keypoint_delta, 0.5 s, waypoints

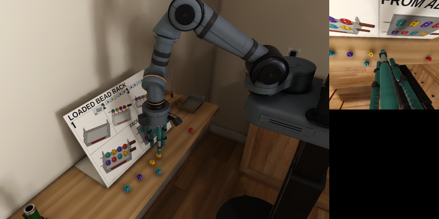R -40 662 697, 0 100 1, -18 -1 98, 36. Base. Camera 724, -1 57 82, 100 2 0

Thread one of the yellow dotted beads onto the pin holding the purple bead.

R500545497499499500499499500
